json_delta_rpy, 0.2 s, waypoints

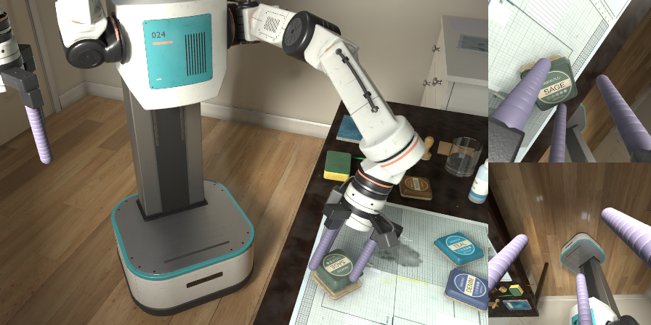R 618 -410 322, 0 0 -100, 0 -100 0, 116. L 829 46 68, 3 -37 -93, 8 -92 38, 76. Camera 1265 -350 665, -75 36 -56, 43 90 2

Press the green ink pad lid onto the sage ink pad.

{"right": {"position": {"x": -0.1, "y": 0.0, "z": 0.0}, "rotation": {"roll": 0.0, "pitch": -0.1, "yaw": 0.0}}, "left": {"position": {"x": -0.1, "y": 0.1, "z": 0.0}, "rotation": {"roll": 0.0, "pitch": 0.0, "yaw": 0.1}, "grip": 0.59}}
